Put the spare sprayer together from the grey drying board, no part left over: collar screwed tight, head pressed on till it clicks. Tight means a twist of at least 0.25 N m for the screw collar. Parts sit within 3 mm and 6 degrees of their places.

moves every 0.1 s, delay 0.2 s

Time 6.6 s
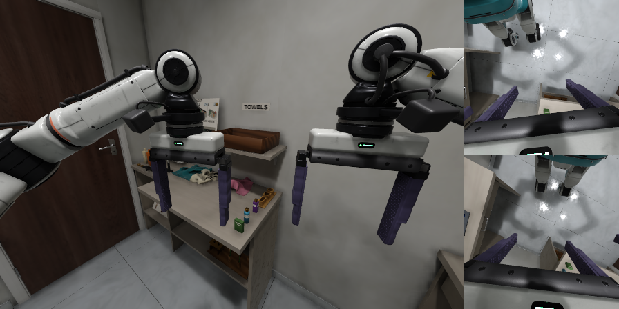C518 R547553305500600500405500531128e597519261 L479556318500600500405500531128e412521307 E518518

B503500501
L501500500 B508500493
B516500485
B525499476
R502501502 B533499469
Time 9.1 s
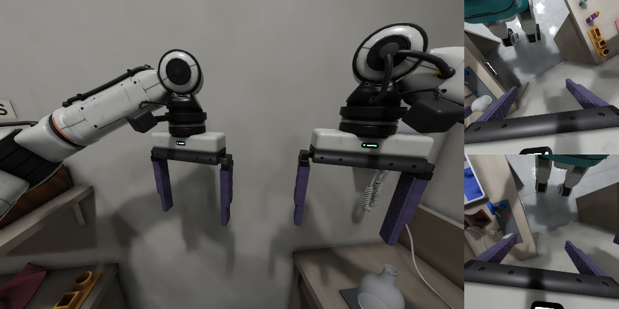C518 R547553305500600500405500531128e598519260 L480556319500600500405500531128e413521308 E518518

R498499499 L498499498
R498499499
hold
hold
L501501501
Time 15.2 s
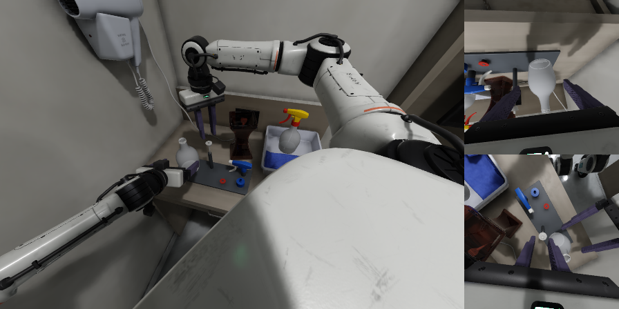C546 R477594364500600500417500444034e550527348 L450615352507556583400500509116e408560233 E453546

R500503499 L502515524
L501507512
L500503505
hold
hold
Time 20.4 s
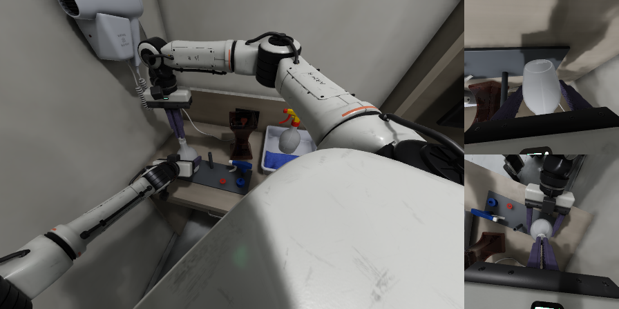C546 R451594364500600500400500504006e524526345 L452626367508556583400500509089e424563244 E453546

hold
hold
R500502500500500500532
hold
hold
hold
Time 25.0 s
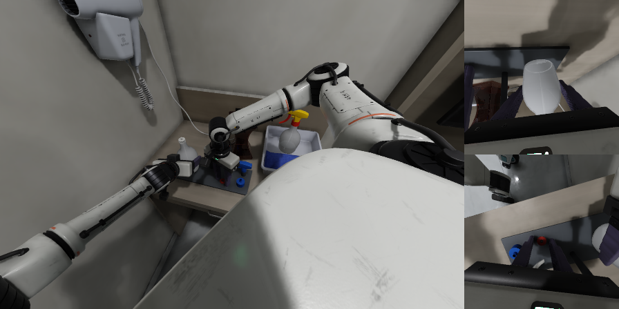C546 R490637343500600500422500563041e558539347 L452626367507556583400500509089e424562244 E453546

hold
hold
R500500500500500500497
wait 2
R500492500
R500481501
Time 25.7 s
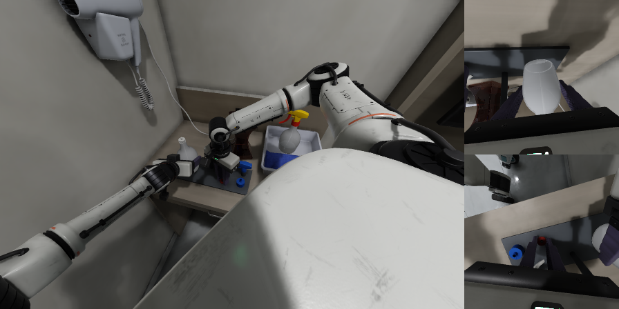C546 R490637343500600500422500563023e558539347 L452626367507556583400500509089e424562244 E453546

R499466501
R498455501500499500500
R496449502500494500500
R494449503499488499500
R490449505499482499500
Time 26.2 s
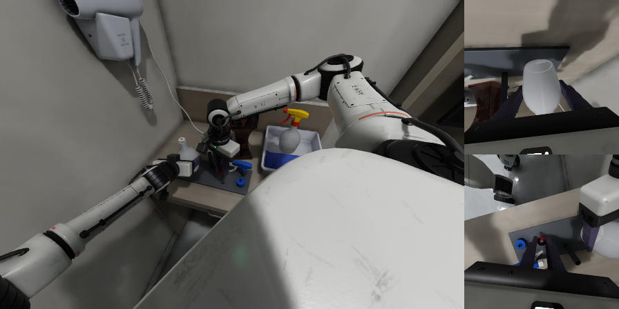C546 R489620343499600501421499562023e562535346 L452626367508556583400500509089e424562244 E453546

R486450508500478499500
R479455511500476499500e481480502
R471461515500476500500e470482503
R463473520500476500500e462488503
R458486522500476500500e456493502
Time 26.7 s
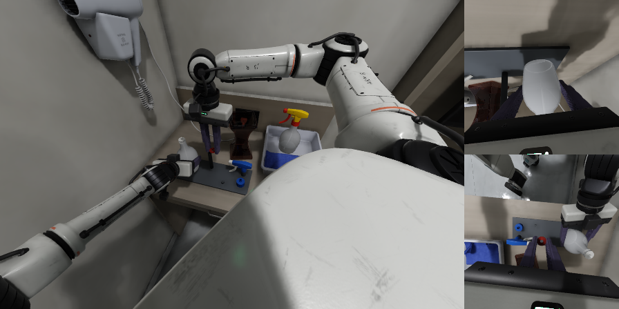C546 R481593348500600500404500528023e558526346 L452626367507556583400500509089e424562244 E453546

R455496524501476500500e454496499
R454503525501477501500
R459510523501481501500
R467515518501486501500
R481513511502493501500
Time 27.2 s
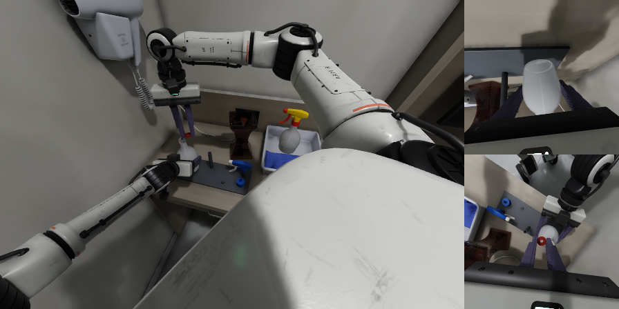C546 R458588360501600499401500484023e534522346 L452626367507556583400500509089e424562244 E453546

R493508505
hold
hold
hold
hold
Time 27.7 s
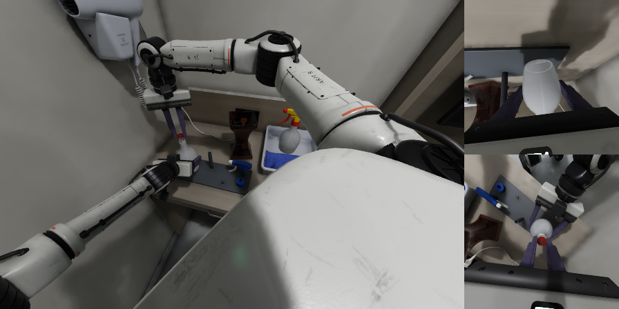C546 R451593364500600500403500475023e524525345 L452626367507556583400500509089e424562244 E453546

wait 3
R500502501
R500504501
R500505501
R500505501
R500506500
R500506500
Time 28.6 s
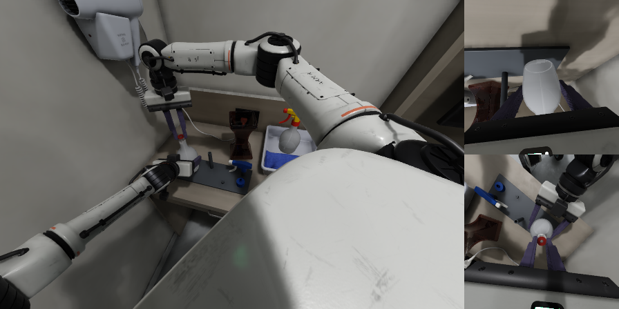C546 R451594364500600500403500475023e524525345 L452626367508556583400500509089e424562244 E453546

hold
hold
hold
R500502500
R500503500
hold
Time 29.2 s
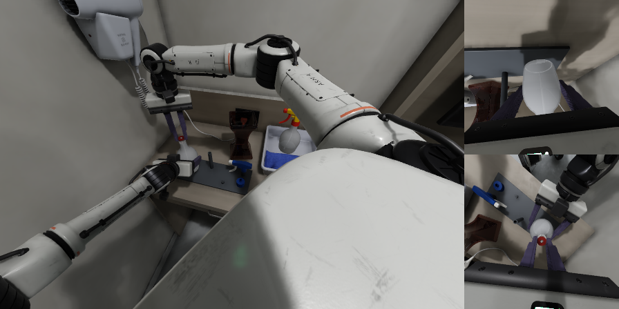C546 R451596364500600500403500475023e524526345 L452626367508556583400500509089e424562244 E453546

hold
R500502501500500500521
hold
hold
R500501500
hold
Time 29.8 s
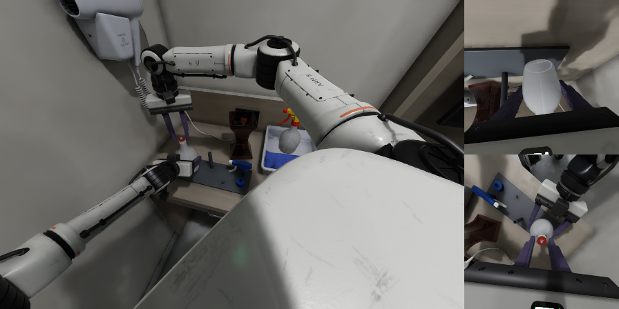C546 R451597364500600500403500475043e524527345 L452626367508556583400500509089e424562244 E453546

hold
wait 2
R508486497500500500506
R519474493
R533478488
R543490483
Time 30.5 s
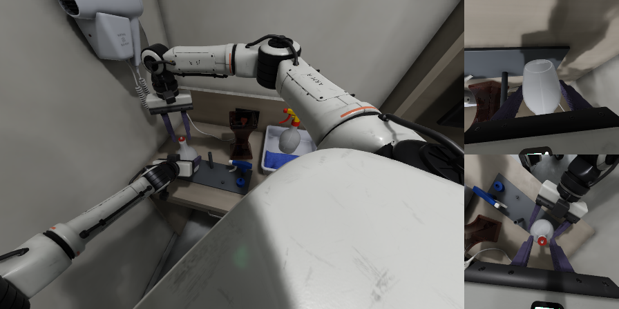C546 R453594363500600500403500475044e526526345 L452626367508556583400500509089e424562244 E453546

R548498482
R549501481e548502500
R548504481e549502496
R548508481
R547513482
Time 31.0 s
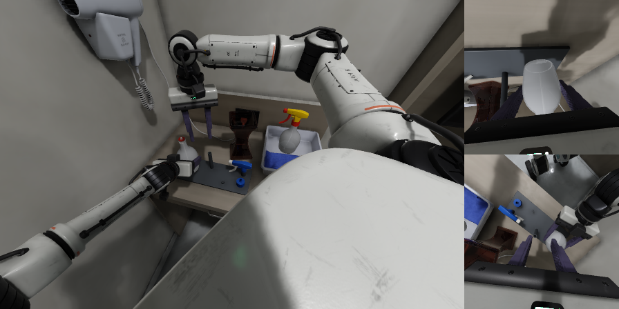C546 R475589355499600501403499475050e550524347 L452626367508556583400500509089e424562244 E453546

R545519483
R540528484
R534535487
R527541490
R520546493
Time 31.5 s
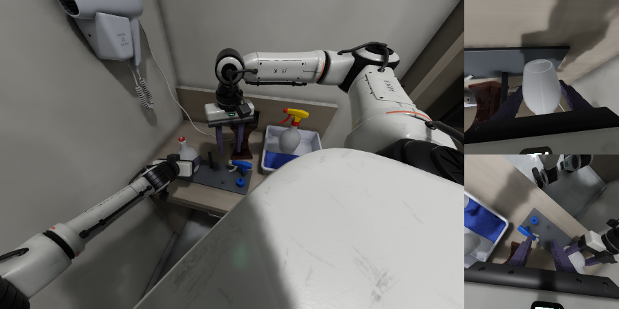C546 R499597345499600501403499475050e575530341 L452626367508556583400500509089e424562244 E453546

R512546495
R506540498
R502525499
R500511500
hold
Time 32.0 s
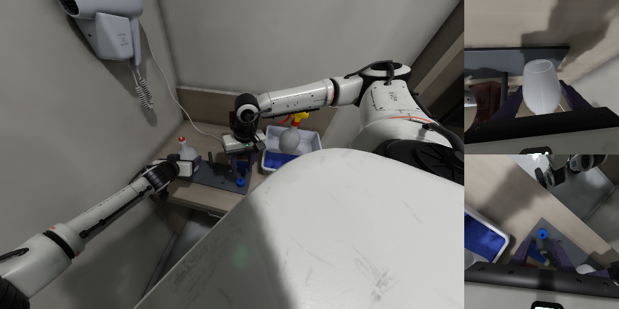C546 R509620341500600500403500475050e582536338 L452626367508556583400500509089e424562244 E453546

hold
R500500500
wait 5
R499515500e495499504
R497530499
R497533500
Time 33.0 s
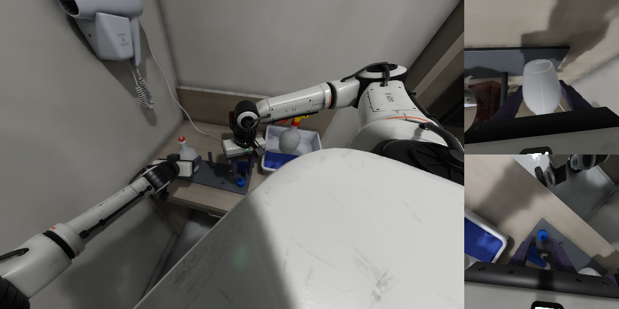C546 R509623341500600500403500475050e582537338 L452626367508556583400500509089e424562244 E453546

R500528500
R500517500
R500508500
hold
hold
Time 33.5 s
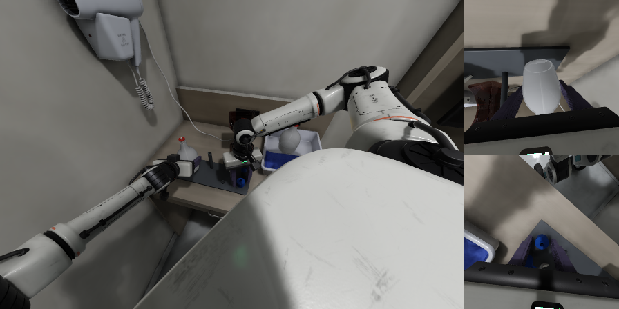C546 R508638341500600500403500475050e577539341 L452626367508556583400500509089e424562244 E453546

R500500500500500500480
hold
hold
hold
hold
hold
